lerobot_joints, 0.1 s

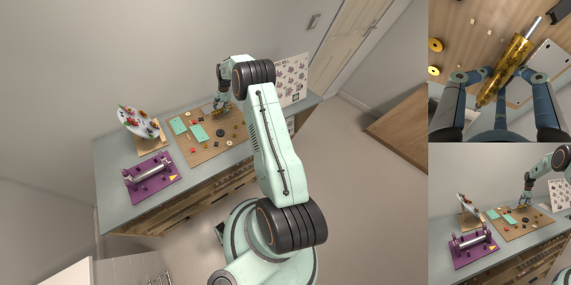R joints 17 54 62 2 59 -20, 618 -194 62, 1 0 -100, 100 4 1, 37, tips 0 -23 147, 23 17 149, -22 17 149. Torso joints 309. Base. Camera 33 176 691, 50 -27 -82, -47 -88 0
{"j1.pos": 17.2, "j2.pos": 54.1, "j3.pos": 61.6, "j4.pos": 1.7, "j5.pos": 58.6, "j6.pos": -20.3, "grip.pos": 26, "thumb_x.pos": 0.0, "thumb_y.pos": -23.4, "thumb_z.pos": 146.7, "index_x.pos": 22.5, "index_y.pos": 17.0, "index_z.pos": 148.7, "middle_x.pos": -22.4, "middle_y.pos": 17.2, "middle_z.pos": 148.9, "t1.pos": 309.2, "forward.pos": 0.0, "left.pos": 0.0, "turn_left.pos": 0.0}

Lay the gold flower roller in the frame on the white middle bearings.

{"j1.pos": 17.2, "j2.pos": 53.4, "j3.pos": 61.5, "j4.pos": 1.7, "j5.pos": 59.6, "j6.pos": -20.3, "grip.pos": 15, "thumb_x.pos": 0.0, "thumb_y.pos": -7.7, "thumb_z.pos": 140.9, "index_x.pos": 20.2, "index_y.pos": 8.8, "index_z.pos": 147.0, "middle_x.pos": -20.2, "middle_y.pos": 9.2, "middle_z.pos": 147.4, "t1.pos": 309.2, "forward.pos": 0.0, "left.pos": 0.0, "turn_left.pos": 0.0}
